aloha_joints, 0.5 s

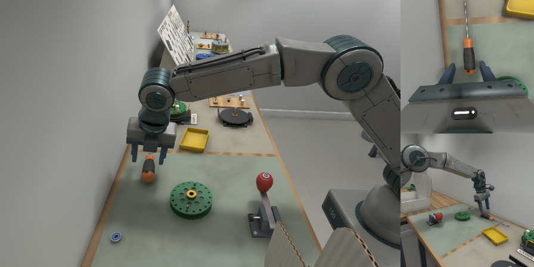R joints 2 41 -3 67 -10 61 -94, 723 -81 922, 18 -20 -96, -98 -9 -16, 58. Torso joints 400. Camera 615 439 1348, -4 -83 -55, -100 1 6
[0.031, 0.723, -0.050, 1.164, -0.177, 1.067, -1.643, 0.53, 0.400]

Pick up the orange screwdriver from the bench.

[-0.176, 0.810, -0.214, 1.096, -0.431, 1.189, -1.473, 0.53, 0.400]
